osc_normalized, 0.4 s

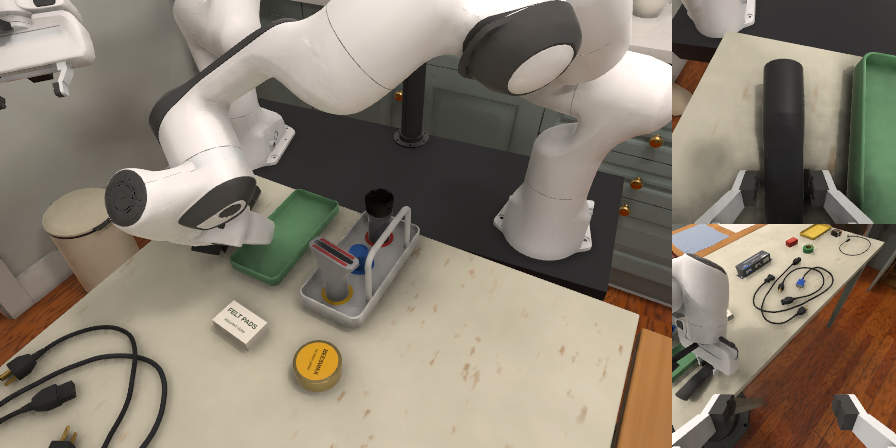R 477 -381 261, 59 51 -63, 62 -78 -6, 80. L 401 -128 17, -64 -10 -76, -16 99 0, 40. Camera 855 353 599, -63 -37 -69, -45 89 -6

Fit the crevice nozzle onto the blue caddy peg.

[0.000, 0.000, 0.000, 0.000, 0.000, 0.000, -1.00, -0.002, -0.002, 0.001, 0.000, 0.000, 0.000, 1.00]
